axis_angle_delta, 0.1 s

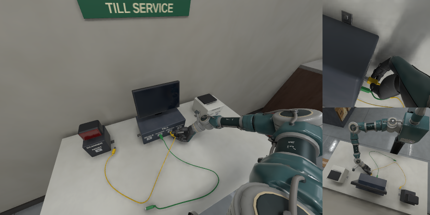R 466 -259 52, 33 94 -11, -7 -9 -99, 9, tips 15 35 124, 23 59 125, 6 59 125, -10 43 55, -22 41 50. Base. Camera 129 -37 647, 68 -28 -67, -38 -92 0

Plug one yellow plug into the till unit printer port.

position: 0.2 0.1 0.0; rotation: 1.00 0.04 0.00 2.0; gripper: 0.0; thumb: 0.5 3.0 -1.5; index: -0.2 -1.6 -0.7; middle: -0.1 -1.4 -0.7; ring: 0.0 0.0 0.1; little: 0.0 0.0 0.1
base: 0.0 0.0 0.0
